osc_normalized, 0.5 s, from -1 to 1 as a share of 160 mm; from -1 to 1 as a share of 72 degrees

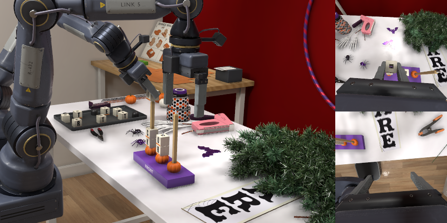R 321 -501 302, 0 0 -100, 0 -100 0, 110. L 467 -129 235, 64 -6 -77, -9 -100 0, 29. Base. Camera -254 -1316 571, 53 80 -27, 84 -54 3

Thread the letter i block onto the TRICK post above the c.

[0.000, 0.000, 0.000, 0.000, 0.000, 0.000, -1.00, 0.000, -0.003, -0.388, 0.000, 0.000, 0.000, 0.57, 0.000, 0.000, 0.000]
